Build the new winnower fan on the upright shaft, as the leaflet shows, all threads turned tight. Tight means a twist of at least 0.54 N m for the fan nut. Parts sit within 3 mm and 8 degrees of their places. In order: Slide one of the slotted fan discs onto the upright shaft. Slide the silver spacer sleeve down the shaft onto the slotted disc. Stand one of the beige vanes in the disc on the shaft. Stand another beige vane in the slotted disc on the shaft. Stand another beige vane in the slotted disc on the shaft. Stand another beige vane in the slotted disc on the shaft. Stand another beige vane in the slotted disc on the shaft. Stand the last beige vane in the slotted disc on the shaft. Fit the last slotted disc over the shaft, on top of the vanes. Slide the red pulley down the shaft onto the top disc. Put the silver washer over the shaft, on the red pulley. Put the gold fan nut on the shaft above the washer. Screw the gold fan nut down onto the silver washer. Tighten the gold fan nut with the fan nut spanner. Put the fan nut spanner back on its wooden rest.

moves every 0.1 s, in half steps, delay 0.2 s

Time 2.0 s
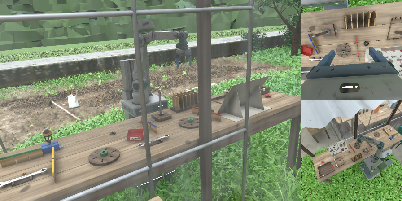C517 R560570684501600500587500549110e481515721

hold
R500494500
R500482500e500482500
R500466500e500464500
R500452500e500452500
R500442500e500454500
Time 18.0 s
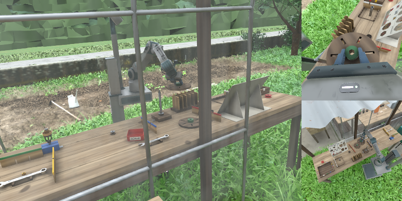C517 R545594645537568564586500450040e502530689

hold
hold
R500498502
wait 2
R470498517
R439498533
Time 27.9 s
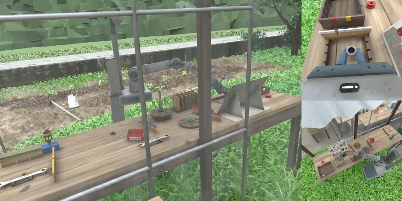C517 R663649732567564538549500413028e550571735

hold
hold
hold
R502498500
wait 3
R500468502
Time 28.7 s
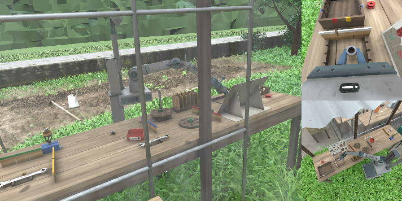C517 R664648732567564537549500413028e550571735

R500432500
R498390500e484428522
R490374498
R462374489
R426392479500500502500
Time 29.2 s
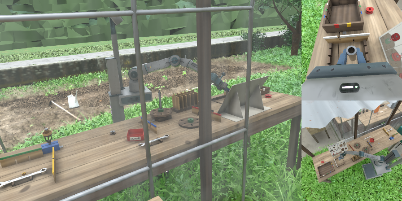C517 R663637732567564537549500413028e549563737

R393426466
R375452464
R367470464e426398489
R363472462e426408491
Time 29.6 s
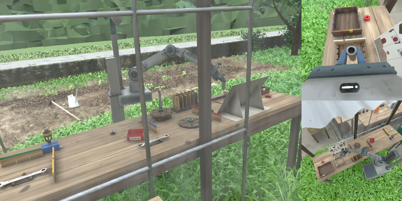C517 R651616728567564537548500412028e539540738

R363472462
R363472460
R365472460
R365472462
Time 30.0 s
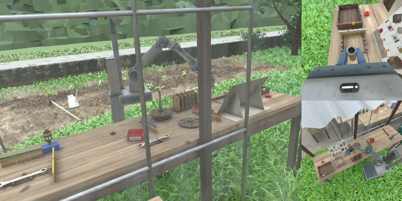C517 R624610721567564537548500412028e524521736

R365472462
R363472462
R363472462
R365472462
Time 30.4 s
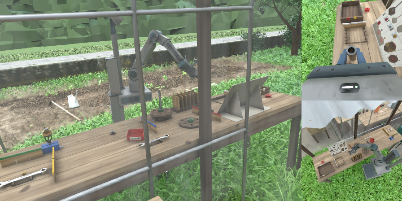C517 R601605714567564537548500412028e508508734

R365472460
R365472460
R365472460
R365472462
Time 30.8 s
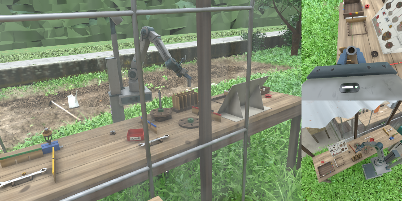C517 R571598705567564537548500412028e492500733

R365472462
R363472460
R363472460
R365472460
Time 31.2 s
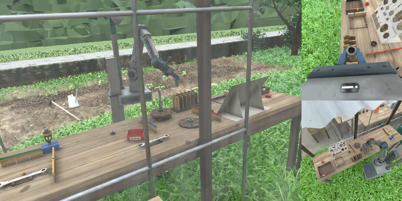C517 R544592697567564537548500412028e478496735

R365472460
R369472460
R385476466
R410482474
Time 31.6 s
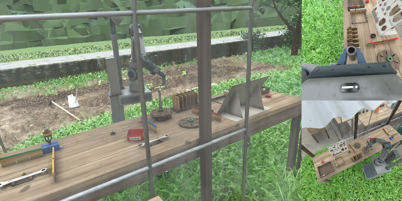C517 R517587690567564537548499412028e468494735

R448490483
hold
hold
hold
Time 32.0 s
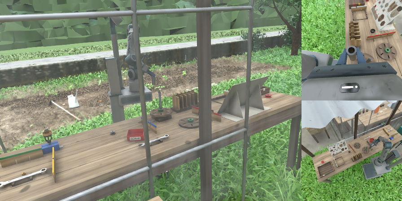C517 R499583684567564537548500412028e466494734

hold
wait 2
R500502498
hold
hold
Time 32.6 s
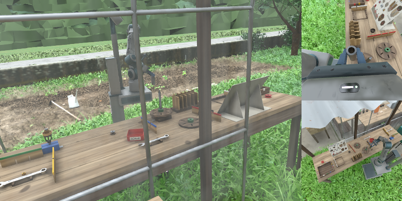C517 R499583684567565537549500413028e466494733

hold
hold
R514500474
R531502445
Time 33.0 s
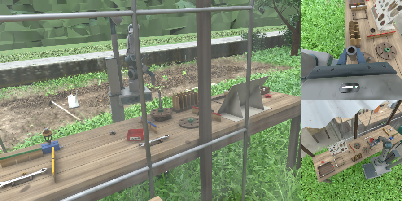C517 R499583684567565537549500413028e466494733

R547504415502500500500
R550508409
R537520431
R521534460
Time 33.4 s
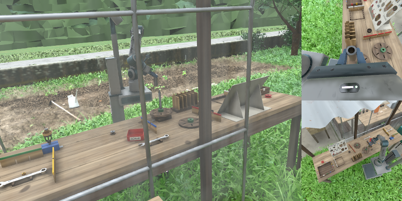C517 R504584674567565537549500413028e473497725

R508536484
R502532496
R498528500
R498528502
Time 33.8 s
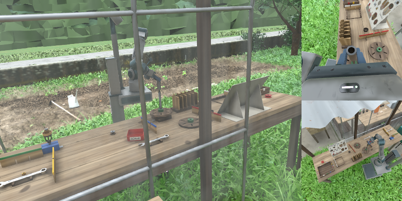C517 R509589664567564538549500413028e481503714

R500528500
R500532500
R500542502
R500556502
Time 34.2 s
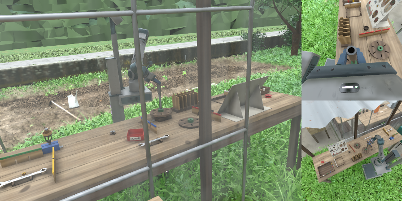C517 R509595664567564537548500413028e483505711

R500570500
R498582500
R498586500
R498584502e529548452
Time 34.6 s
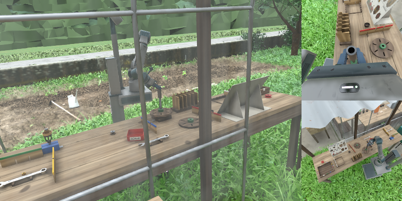C517 R509608664567564537549500413028e486509705

R500576502
R500564502
R498546502
R498530500
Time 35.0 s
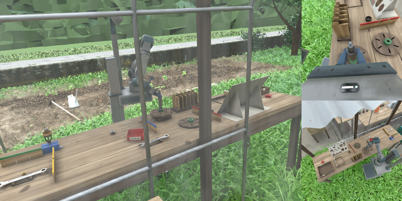C517 R510624664567564537548500412028e492518696

R498516502
hold
hold
R500500502500500500518
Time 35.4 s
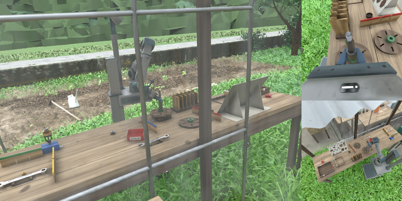C517 R509629664567564537548500412028e493523691

hold
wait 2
R496496498
R480480490
R464458479
